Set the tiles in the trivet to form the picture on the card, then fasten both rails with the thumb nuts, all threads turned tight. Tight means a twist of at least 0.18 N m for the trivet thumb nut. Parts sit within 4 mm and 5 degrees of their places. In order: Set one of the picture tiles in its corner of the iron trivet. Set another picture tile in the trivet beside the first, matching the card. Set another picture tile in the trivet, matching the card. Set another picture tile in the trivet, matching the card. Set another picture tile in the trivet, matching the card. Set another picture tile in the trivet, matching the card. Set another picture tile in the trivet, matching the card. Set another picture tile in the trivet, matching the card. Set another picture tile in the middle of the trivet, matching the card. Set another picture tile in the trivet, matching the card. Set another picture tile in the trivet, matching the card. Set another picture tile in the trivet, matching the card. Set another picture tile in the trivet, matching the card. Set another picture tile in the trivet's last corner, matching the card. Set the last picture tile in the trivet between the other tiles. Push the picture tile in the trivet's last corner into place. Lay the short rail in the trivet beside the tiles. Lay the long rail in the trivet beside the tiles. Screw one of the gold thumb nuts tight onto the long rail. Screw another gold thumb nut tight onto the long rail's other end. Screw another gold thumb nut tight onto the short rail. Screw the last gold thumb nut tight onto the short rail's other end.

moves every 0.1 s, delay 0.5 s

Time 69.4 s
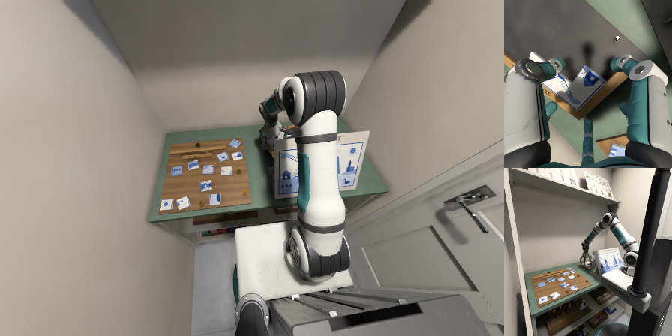C556 R527674413520597514403521493115t500435647i562480647m539553647r461553646l438480647e532548327 E492556

R454500457498518501500
R453499457498518501500
R453499456497518502500
R453500457497518502500
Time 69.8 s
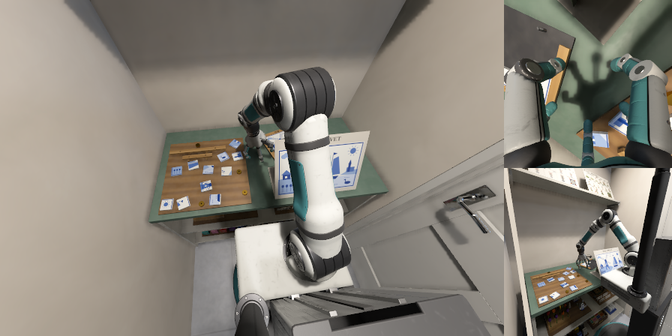C556 R507673394522597506404521518115t500435647i562480647m539553647r462553646l438480647e523545320 E492556

R454500457498518502500
R453499457498518502500
R453499456498518502500
R453499457498517502500
